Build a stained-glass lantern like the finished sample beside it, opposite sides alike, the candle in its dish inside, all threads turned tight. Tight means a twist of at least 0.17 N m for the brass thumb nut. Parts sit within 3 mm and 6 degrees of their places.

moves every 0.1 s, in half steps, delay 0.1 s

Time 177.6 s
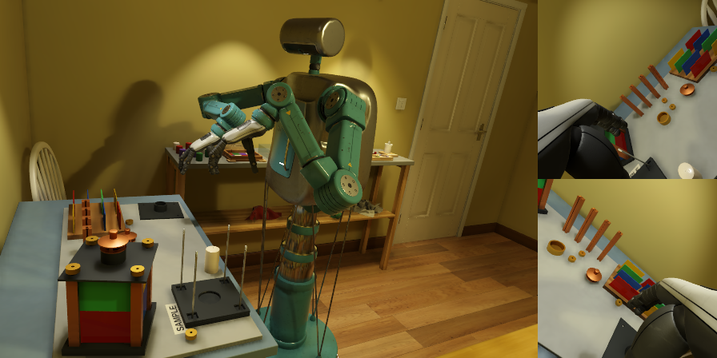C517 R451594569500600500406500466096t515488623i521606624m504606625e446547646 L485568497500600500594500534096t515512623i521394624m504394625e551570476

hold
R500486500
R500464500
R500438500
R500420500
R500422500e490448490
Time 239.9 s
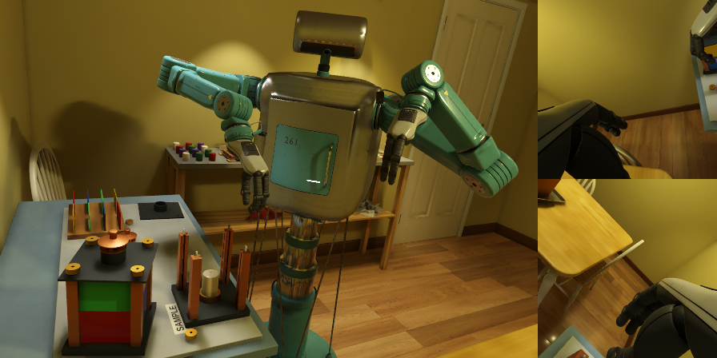C517 R499574451500600499549499413027t515526624i524567625m506568625e438515525 L572547452500600500542500591096t515512623i521394624m504394625e638546472

Re494514499 L500526500e507516496
Re494514499 L500530500e506522498
Re494518499 L500536500e506528498
Re494518499 L499538498e507528496
Re493520498 L500540500e506530495
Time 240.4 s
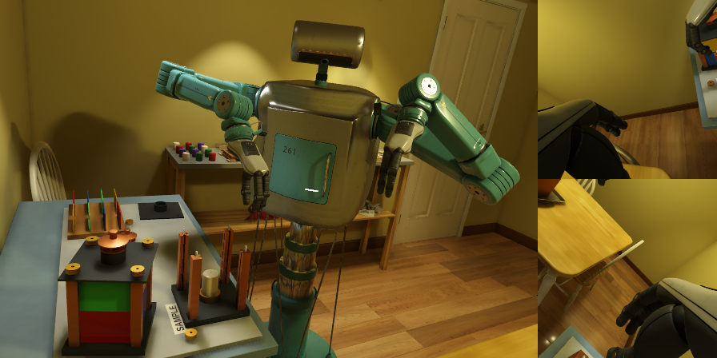C517 R499574451500600499549499413027t515526624i524567625m506568625e437519525 L572555452500600500542500591096t515512623i521394624m504394625e640551471

Re493522498 L502538499e506532495
Re493520498 L500536500e505530496
Re496518498 L500534500e506524498
R501502502e496516498 L501530502e507520499
Re496514498 L501524502e507516499
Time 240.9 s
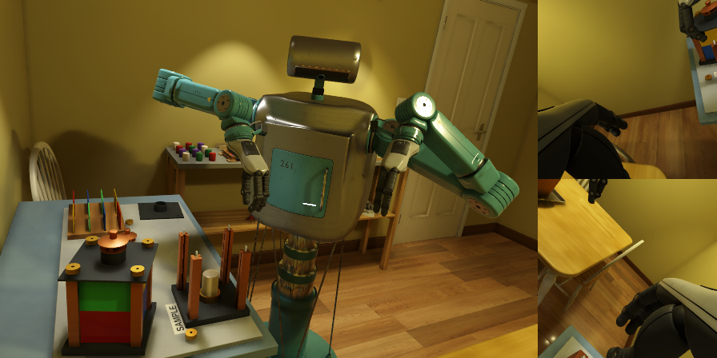C517 R499573451500600499548499413027t515526624i524567625m506568625e436524524 L572565451500600500542500591096t515512623i521394624m504394625e642559470

R500502500 L500516500e506508501
L500510500e506502501
Le504498502
hold
L500500500
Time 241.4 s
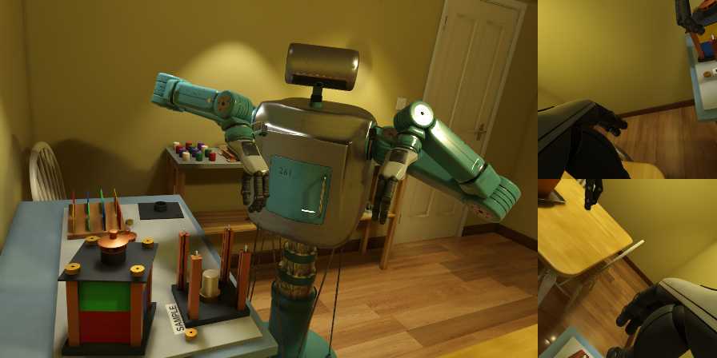C517 R499574451500600499549499413027t515526624i524567625m506568625e435526523 L572569452500600500542500591096t515512623i521394624m504394625e643561470

hold
hold
R481506515500508500500
R460512533499516498500
R432520553499524498500
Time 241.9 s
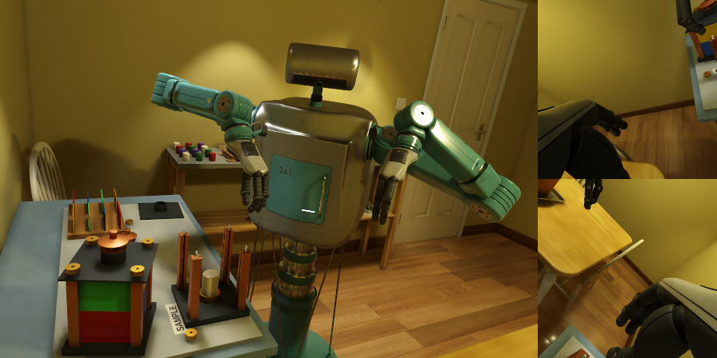C517 R498574452500600499547499412027t515526624i524567625m506568625e434526525 L573569452500600500542500591096t515512623i521394624m504394625e643561470

R416526564499532498500
R406528572500536500500e439504592
R403530577500538500500
R402530579500540500500
R402530579500540500500
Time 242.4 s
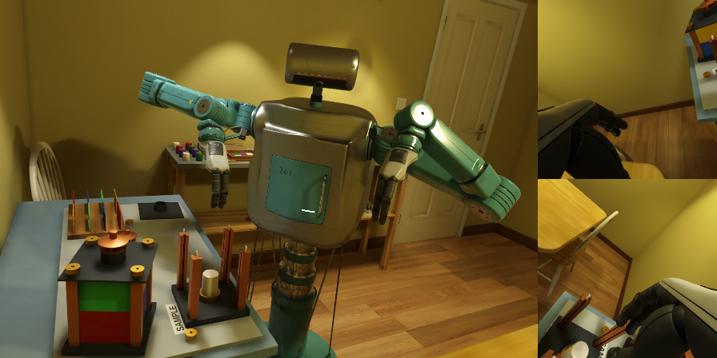C517 R476581469500600497519497402027t515526624i524567625m506568625e418528546 L572569452500600500542500591096t515512623i521394624m504394625e643561470

R402530579498538501500
R402532579498538501500
R402530579500538500500e486530612
R402530579500538500500
R403530577498538501500
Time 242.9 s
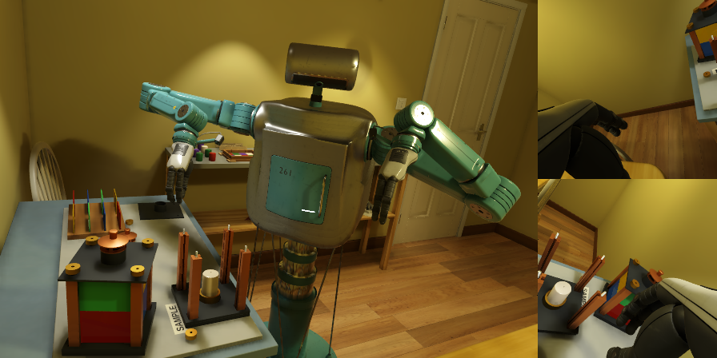C517 R449589490500600495483495402027t515526624i524567625m506568625e410538576 L572569452500600500542500591096t515512623i521394624m504394625e643561470

R403532577500540503500
R400532577501540502500
R403532577500538500500
R403532577498538501500
R403532577500538503500e541526578
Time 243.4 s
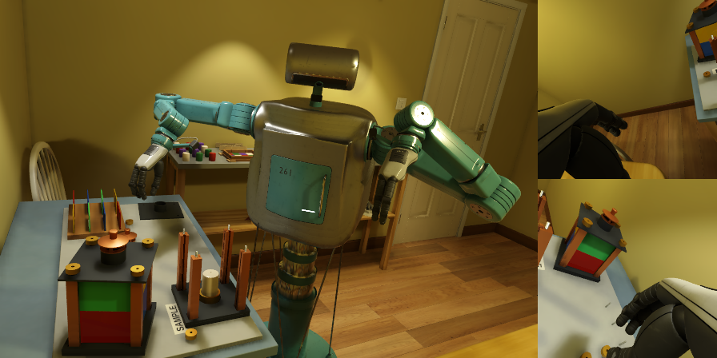C517 R422597511498600495449494414027t515526624i524567625m506568625e415548605 L572569452500600500542500591096t515512623i521394624m504394625e643561470

R402534576500538503500e539526563
R403538575500538503500 L500500500
R405540576498538501500
R405542576498538501500
R412546570500536503500e518510519
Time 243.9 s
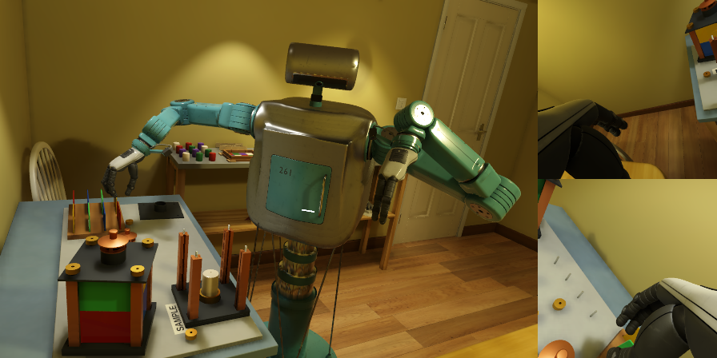C517 R396607531495600495423493437027t515526624i524567625m506568625e425553622 L572569452500600500542500591096t515512623i521394624m504394625e643561470

R425552560501530502500e510514510
R449550539501520502500e503506503
R475542520500510503500
R492526506
hold
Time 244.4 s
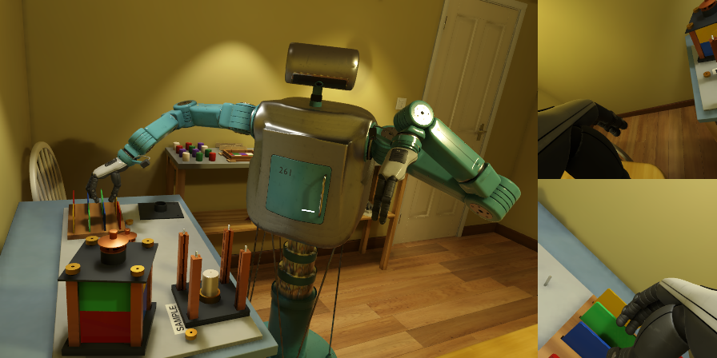C517 R379619544492600496410491456027t515526624i524567625m506568625e427555624 L572569452500600500542500591096t515512623i521394624m504394625e643561470

hold
hold
R502518499502502499500t500505500i500495500m501495500
R500538497
R500540497i500495500m500495500
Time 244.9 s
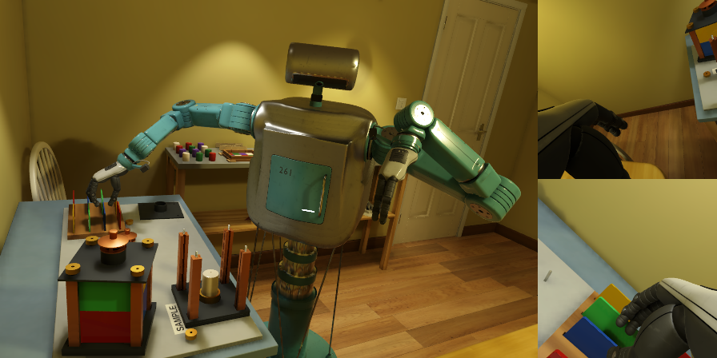C517 R379623544492600497410492457022t515528624i524565626m506566625e426555623 L572569452500600500542500591096t515512623i521394624m504394625e643561470

R500532500t500504500i500495500m500495500e488488489
R500518500499500498500t500504500i500495500m500495500
Rt500504500i500494500m500495500
Rt500504500i500494500m500495500
Rt500504500i500494500m500495500
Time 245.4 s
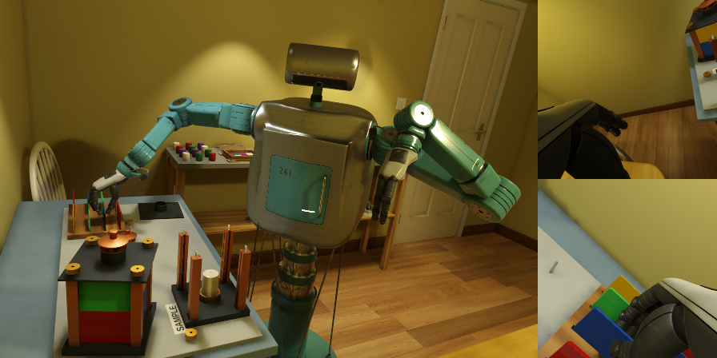C517 R379629544493600496410492457008t515534624i524557626m507558626e424553621 L572569452500600500542500591096t515512623i521394624m504394625e643561470

Rt500504500i500494500m500494500
Rt500504500m500495500
Rt500501500m500499500
Rt501507498i498495498m499497498
R501496502t501514494i497493496m499495496
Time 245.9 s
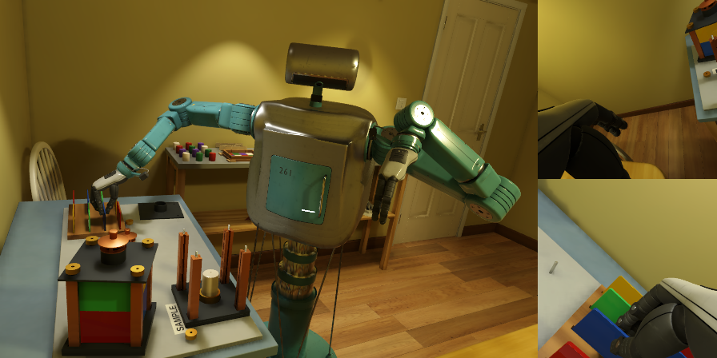C517 R379629544493600496410492457001t515537625i525552626m507553626e424553621 L572569452500600500542500591096t515512623i521394624m504394625e643561470

R500476500t502519492i497491496m499492495
R503450497500498500500
R517424489500486500500i498490496
R535410476500472500500t502516494i497490496
R561414458500452500500e517498517
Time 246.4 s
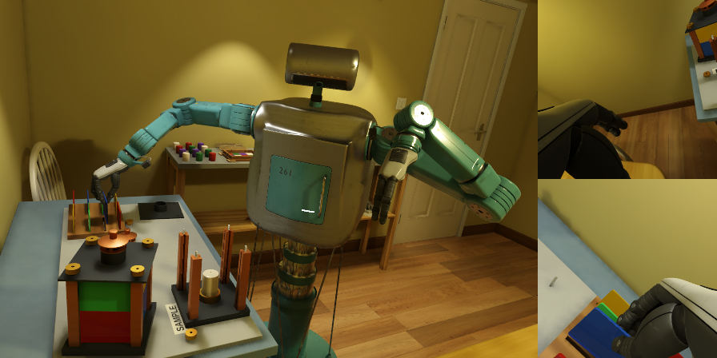C517 R381616542493600496413492451000t515539624i525551626m506552625e426553624 L572569452500600500542500591096t515512623i521394624m504394625e643561470

R579428442500436500500e506500508
R589442435500428500500e496494495 Le505496503
R592452435500426500500e487488485
R593458434500424500500e477492472 Le497504497
R593460431500424500500e471490459
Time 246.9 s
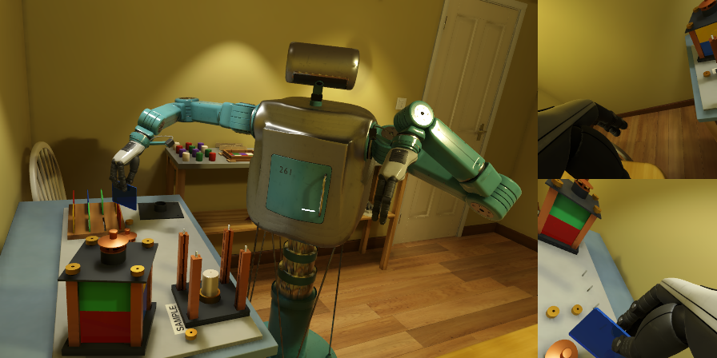C517 R403599527496600493456492410000t515539624i523551626m506552625e427551625 L572569452500600500542500591096t515512623i521394624m504394625e644560471

R593466431500426497500e460492448
R591466431499426498500
R592468432499424498500
R592470432500424500500
R593470431500426500500
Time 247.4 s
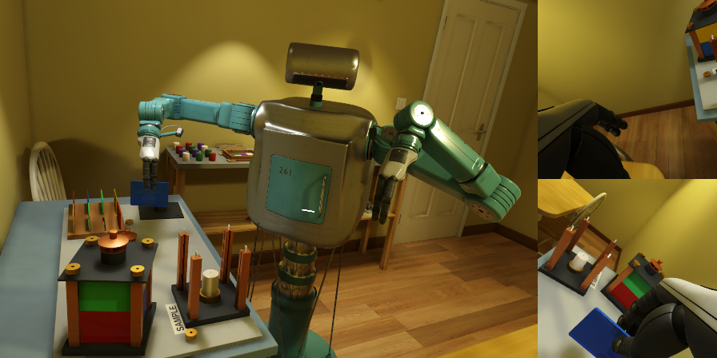C517 R428590509502600492524492403000t515539624i523551626m506552625e417548610 L572569452500600500542500591096t515512623i521394624m504394625e643561470

R592472432500426500500
R592472432500426497500
R592474432500426497500
R592474432500426500500e501478357
R593476434498426501500e517478354
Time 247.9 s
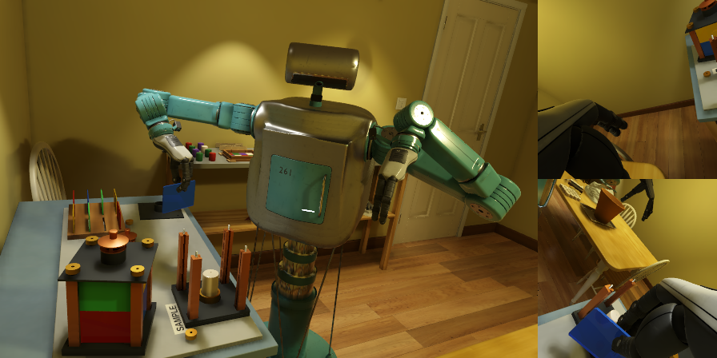C517 R454583491506600496580492441000t515539624i523551626m506552625e409542577 L572569452500600500542500591096t515512623i521394624m504394625e643561470

R593478434498426501500e534480350
R593480431499426498500
R593482431499426498500
R595486432500428500500
R590496436498432501500e608498367
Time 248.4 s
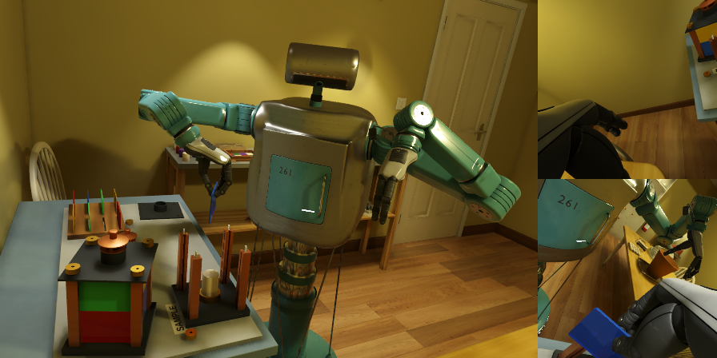C517 R479577474508600501600492506000t515539624i523551626m506552625e421539537 L572569452500600500542500591096t515512623i521394624m504394625e643561470

R579508445498438501500e611498393
R550522464500460500500
R523534484500482500500
R505526496
R502510499497500500500
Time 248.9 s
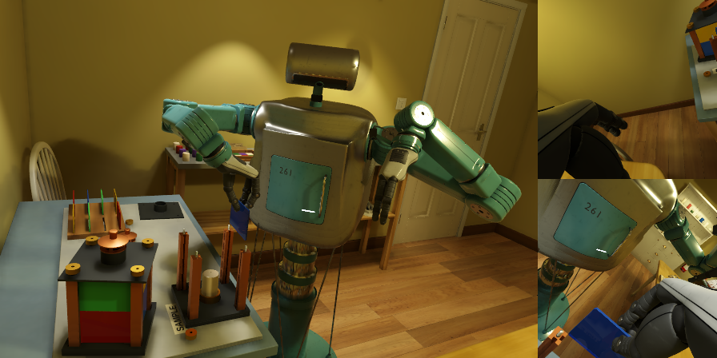C517 R493582464507600504590492543000t515539624i523551626m506552625e444541513 L572569452500600500542500591096t515512623i521394624m504394625e643561470

hold
hold
R497506503500502500500t501517494m500493497
R498514507500504500500
R499518506
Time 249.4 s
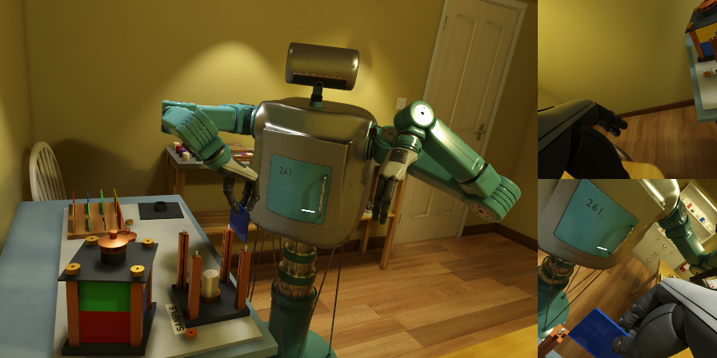C517 R493583464507600503590492542000t515539624i523551626m507552625e443542514 L572569452500600500542500591096t515512623i521394624m504394625e643561470

R498516501
R500514500
R500514500
R500514500
R500514500
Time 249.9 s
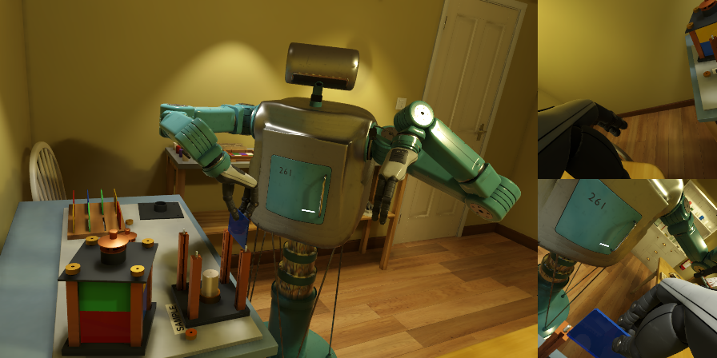C517 R493588465507600503591492541000t515539624i523551626m507552625e442544514 L572569452500600500542500591096t515512623i521394624m504394625e643561470

R500510500
hold
hold
hold
R500486500
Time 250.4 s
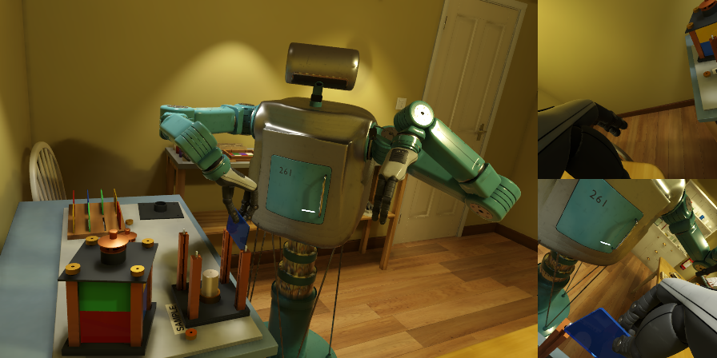C517 R493589465507600503591492541000t514539624i523551625m507553626e442545514 L572569452500600500542500591096t515512623i521394624m504394625e643561470

R500472500t502516493m498491495
R500464500e503474497
R500464500
R500476500
R500492500
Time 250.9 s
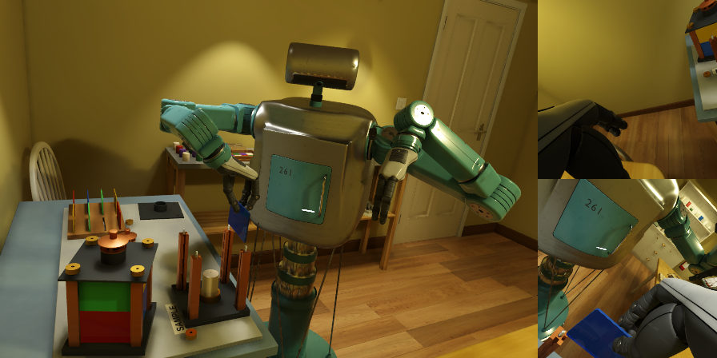C517 R493582465507600503591492541000t514539623i523551625m506552625e442541514 L572569452500600500542500591096t515512623i521394624m504394625e643561470

hold
hold
R498498501499504496500
R497498500498508491500
R497504500496506493500
R498510501496504495500
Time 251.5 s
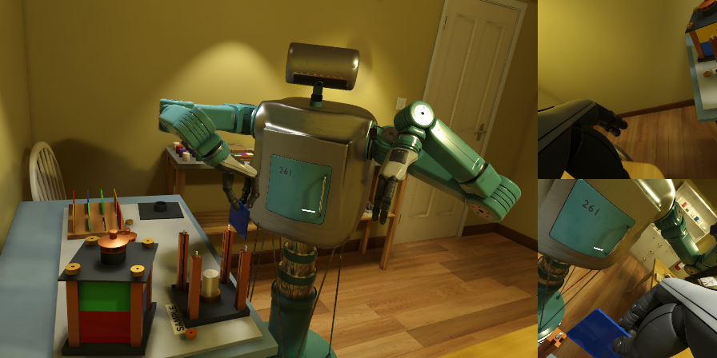C517 R493581465510599502592490539000t514539623i523551625m506552625e441541516 L572569452500600500542500591096t515512623i521394624m504394625e643561470

R500510500
hold
R500500500
hold
R500500500
R500508500
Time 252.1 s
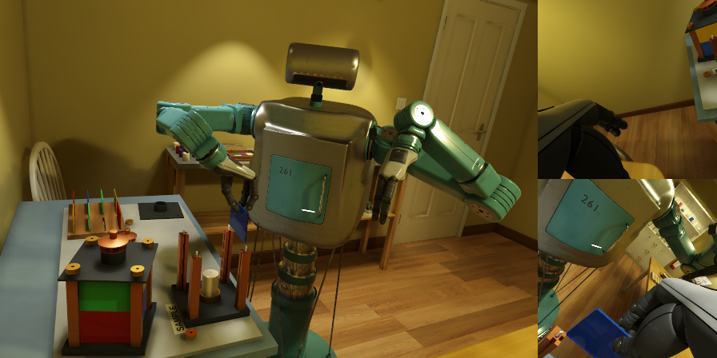C517 R493583465512599500592488537000t514539623i523551625m506552625e439543517 L572569452500600500542500591096t515512623i521394624m504394625e643561470

R501516502
R501520502
R500520500
R500518500
R500516500
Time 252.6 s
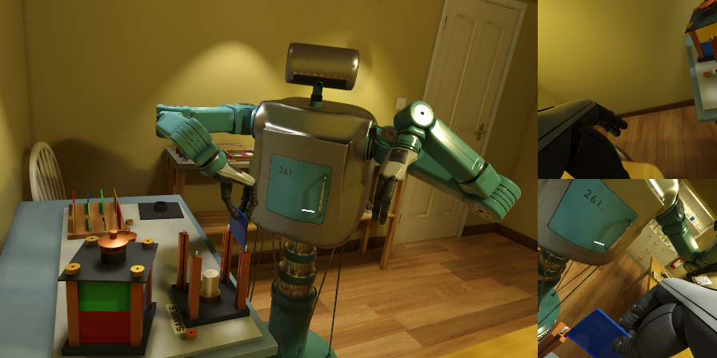C517 R493587465512599500592488537000t514539623i523551625m506552625e439545517 L572569452500600500542500591096t515512623i521394624m504394625e643561470

R500510500
R500504500
hold
hold
R500520500502500499500
R499542498t503517494i498492497m500492496e502518499
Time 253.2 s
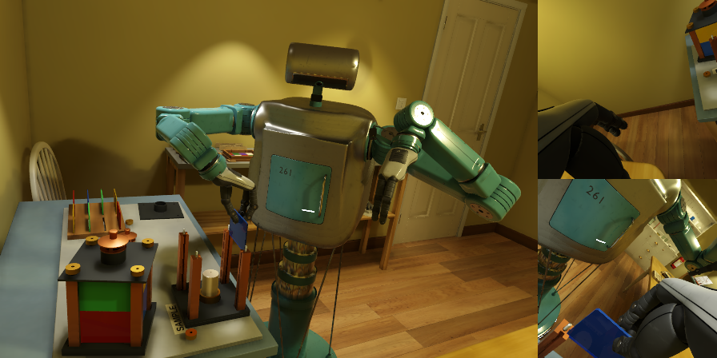C517 R493589465512599500592488537000t514539623i523551625m506552625e439546517 L572569452500600500542500591096t515512623i521394624m504394625e643561470

R499564498e501526502
R500576500e503536500
R501586502e506544501
R500588500e508544501
R500580500e510540500
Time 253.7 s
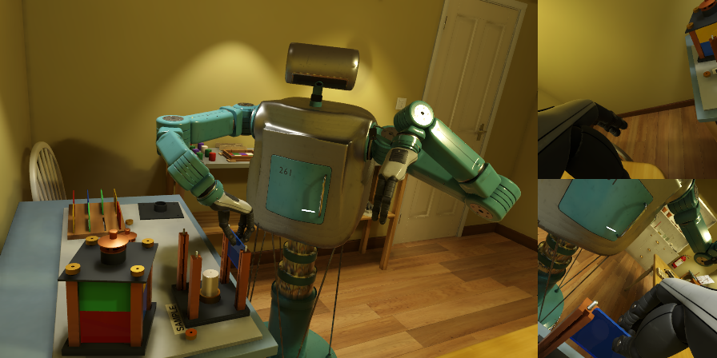C517 R493606465513599501592487537000t515539624i523551626m507552625e440555516 L572569452500600500542500591096t515512623i521394624m504394625e643561470

R500570500e510534500
R500550500
R500534500
R500524500
R500518500
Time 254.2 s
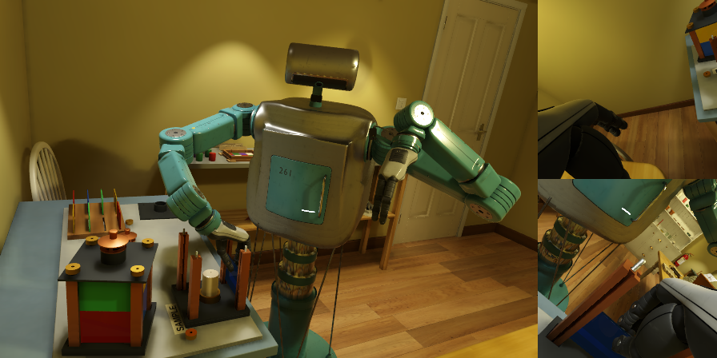C517 R493623465513599501592487537000t515539624i523551626m507552625e442563516 L572569452500600500542500591096t515512623i521394624m504394625e643561470

R500510500
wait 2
Rt501508497i499496498m499496498
R500500500t501500500i500499500m500499500
Rt500499500i500501500m500501500
R500496500t500499500i500502500m500502500
R498480501t500499500i500504500m500502500
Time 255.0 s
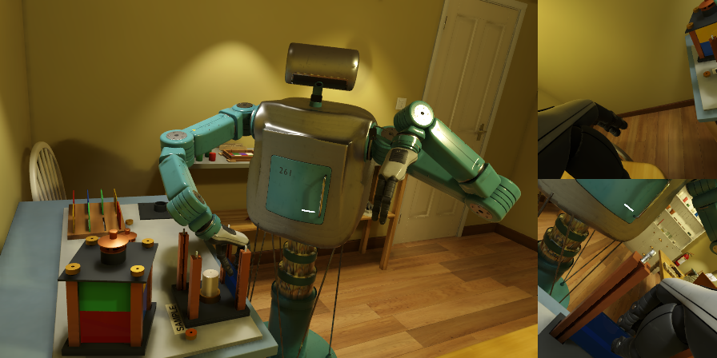C517 R493625465513599501592488537000t515537624i524552626m507553626e443564516 L572569452500600500542500591096t515512623i521394624m504394625e643561470

R498456501t500498500m500503500
R495424504t500492500i500511500m500509500
R488404510t500488500i500514500m500513500e472446513
R471398524t501491500i500511499e459440526
R454402538t501496500e451446538
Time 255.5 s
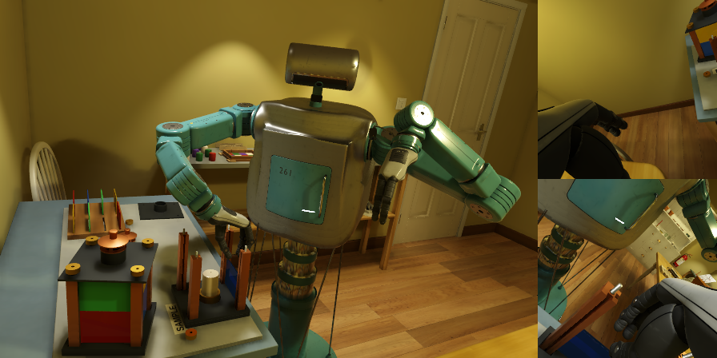C517 R491610466513599501592488537018t514530624i524563626m507562625e439557518 L572569452500600500542500591096t515512623i521394624m504394625e643561470

R435420553501498502500
R421442565m499500500
R413464574
R410480577501498502500e445488581
R407496576e452492583
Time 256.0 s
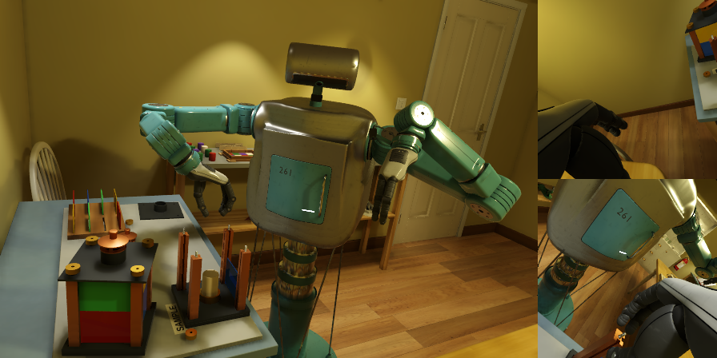C517 R473591480512599500592489538027t515526624i524568625m506568626e423547533 L572569452500600500542500591096t515512623i521394624m504394625e644561471

R407504576503496500500e461498581
R407512579e467504582
R409518578501498502500e472506583
R407524576503498503500e480506579
R409526575e486506574
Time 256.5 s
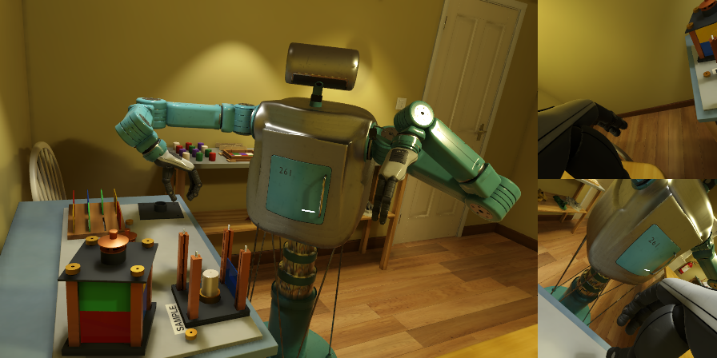C517 R448593501511599501591489539027t515526624i524568625m506568625e412547556 L572569452500600500542500591096t515512623i521394624m504394625e643561470

R409528575501498502500e490506570
R410530577501498502500e494506565
R409530575503498503500
R410532574
R412532573500498503500
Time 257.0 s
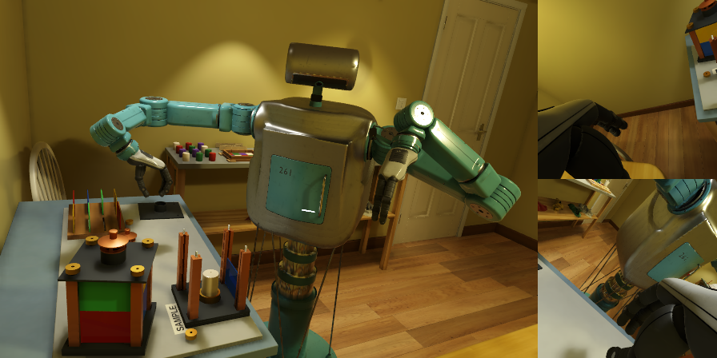C517 R423600522510599503591490541027t515526624i524568625m506568625e409549575 L572569452500600500542500591096t515512623i521394624m504394625e643561470

R412534575500498503500
R410536574
R414542571503498503500
R421546565
R434548555501498504500
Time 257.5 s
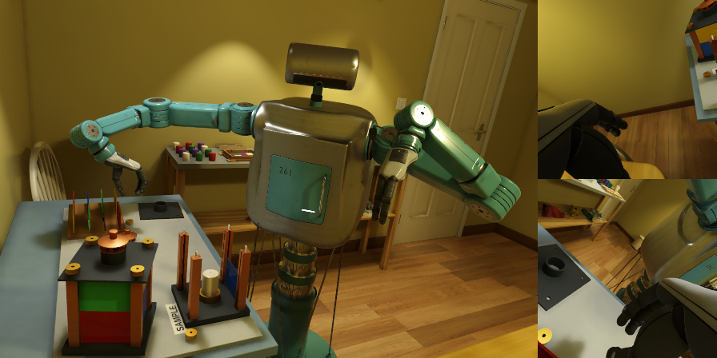C517 R400610541509600503590491542027t515526624i524568625m506568625e410551584 L572569452500600500542500591096t515512623i521394624m504394625e643561470

R456548534500498503500
R480542514e499506486
R494526502
hold
hold
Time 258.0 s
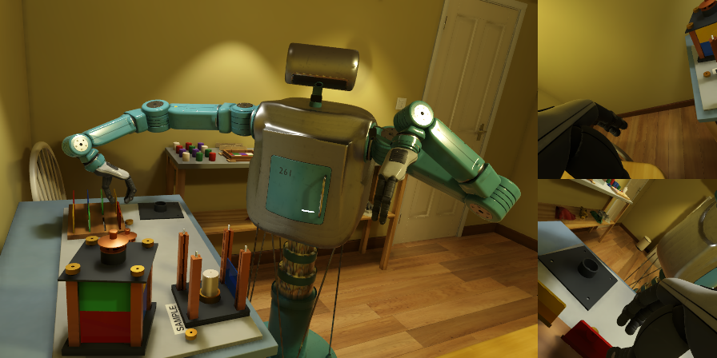C517 R389621550508600503590492543027t515526624i524568625m506568625e410553582 L572569452500600500542500591096t515512623i521394624m504394625e643561470

R500500500
R500504500t500502500i500499500m500497500
R500520500t500504500i500496500m500495500
R502536499501500502500t500504500m500495500
R500538497t500504500i500496500m500495499
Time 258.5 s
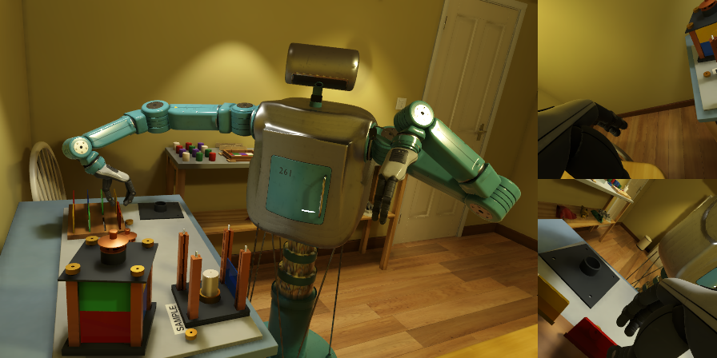C517 R389624550507600503590492543022t515528624i524566625m506564626e410554581 L572569452500600500542500591096t515512623i521394624m504394625e643561470

R499532498t500503500i500496500m500495499
R500518500t500503500i500496500m500495500
Rt500503500i500496500m500496500
Rt499504500i500496500m500496500
Rt499504500i500496500m500495500
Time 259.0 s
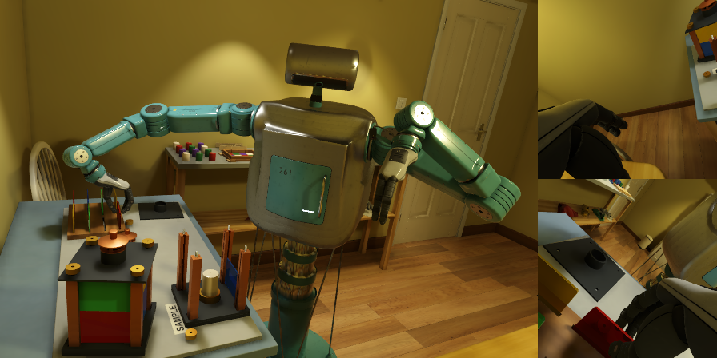C517 R389629549507600504590492543011t516533624i524560625m506557625e410557579 L572569452500600500542500591096t515512623i521394624m504394625e643561470

Rt500504500i500496500
Rt500504500i500496500m500496500
Rt500504500i500496500m500497500
Rt500499500i500495500m501500500
Rt500503499i500499500m500498499
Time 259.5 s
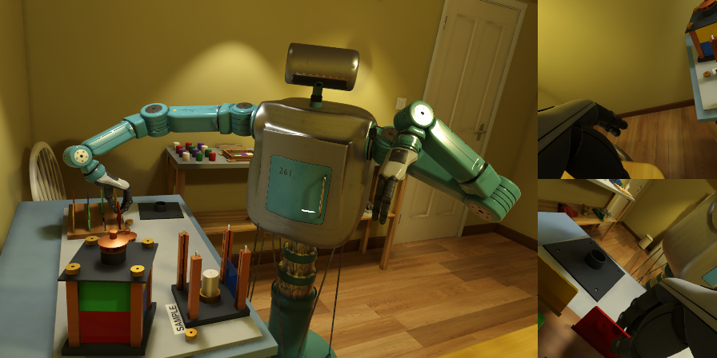C517 R389629549507600504590492543001t515537625i524554625m506553626e410556579 L572569452500600500542500591096t515512623i521394624m504394625e643561470

Rt501510496i499497498m500495497
Rt502517494i498495497m499492496
Rt502518493i498493497m499491495
hold
Rt502516494
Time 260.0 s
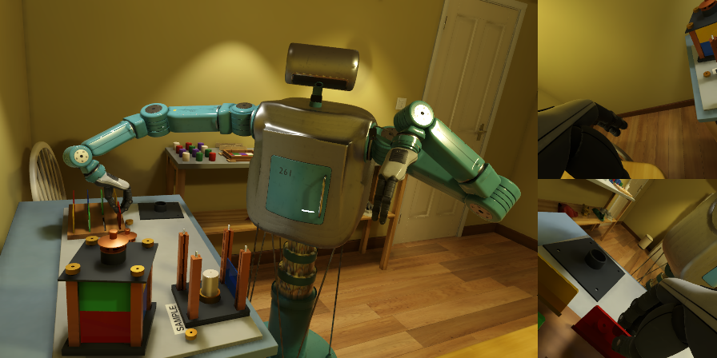C517 R389629549507600504590492543000t515539624i523553625m507552625e410556579 L572569452500600500542500591096t515512623i521394624m504394625e643561470

hold
R500496500
R500474500
R505450496500502500500
R527436476500512500500
R550434451500526500500
R569440433500538500500
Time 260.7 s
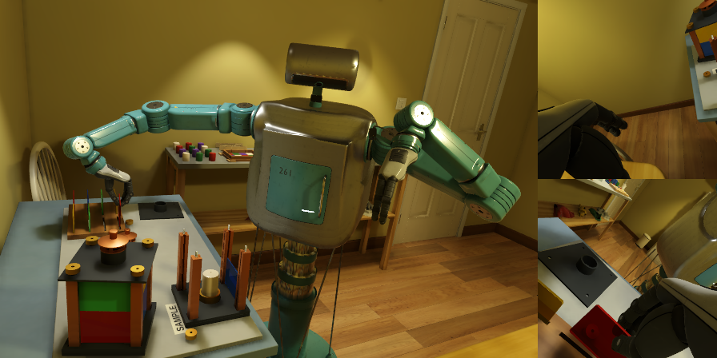C517 R392620547507600503592493539000t515539624i523553625m507552625e410553582 L572569452500600500542500591096t515512623i521394624m504394625e643561470

R581448423500546497500
R587452417500550497500
R591454415499550498500e500484510
R591454415499548498500
R591454415499548498500
